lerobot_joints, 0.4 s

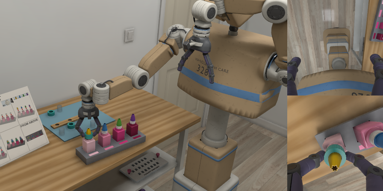R joints 53 3 -1 38 79 -92 130, 482 -378 123, 0 0 -100, -86 52 0, 32, tips 0 -24 145, 0 24 146. L joints 154 -6 -108 88 -64 64 -80, 283 19 509, 0 0 -100, 0 -100 0, 126, tips 0 75 146, 0 -74 147. Torso joints 684. Base. Camera 1281 675 973, -66 -61 -44, -70 71 7
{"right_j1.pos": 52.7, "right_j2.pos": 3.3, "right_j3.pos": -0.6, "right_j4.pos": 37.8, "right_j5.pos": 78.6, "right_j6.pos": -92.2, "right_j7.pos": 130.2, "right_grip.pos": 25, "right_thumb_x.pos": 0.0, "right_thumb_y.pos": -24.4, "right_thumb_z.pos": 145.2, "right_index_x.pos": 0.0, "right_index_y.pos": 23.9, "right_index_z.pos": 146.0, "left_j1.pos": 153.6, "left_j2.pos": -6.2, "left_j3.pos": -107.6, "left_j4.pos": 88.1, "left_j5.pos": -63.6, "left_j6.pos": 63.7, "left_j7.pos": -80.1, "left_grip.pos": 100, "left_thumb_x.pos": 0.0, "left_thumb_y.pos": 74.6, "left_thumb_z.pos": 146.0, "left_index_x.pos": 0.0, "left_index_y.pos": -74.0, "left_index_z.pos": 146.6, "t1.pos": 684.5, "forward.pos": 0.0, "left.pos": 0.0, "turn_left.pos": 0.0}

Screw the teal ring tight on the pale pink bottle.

{"right_j1.pos": 47.1, "right_j2.pos": 6.8, "right_j3.pos": -8.0, "right_j4.pos": 47.7, "right_j5.pos": 67.8, "right_j6.pos": -100.9, "right_j7.pos": 112.8, "right_grip.pos": 33, "right_thumb_x.pos": 0.0, "right_thumb_y.pos": -31.1, "right_thumb_z.pos": 145.6, "right_index_x.pos": 0.0, "right_index_y.pos": 30.6, "right_index_z.pos": 146.7, "left_j1.pos": 153.6, "left_j2.pos": -6.3, "left_j3.pos": -107.6, "left_j4.pos": 88.1, "left_j5.pos": -63.6, "left_j6.pos": 63.7, "left_j7.pos": -80.1, "left_grip.pos": 100, "left_thumb_x.pos": 0.0, "left_thumb_y.pos": 74.6, "left_thumb_z.pos": 146.0, "left_index_x.pos": 0.0, "left_index_y.pos": -74.0, "left_index_z.pos": 146.6, "t1.pos": 684.5, "forward.pos": 0.1, "left.pos": 0.0, "turn_left.pos": 0.0}
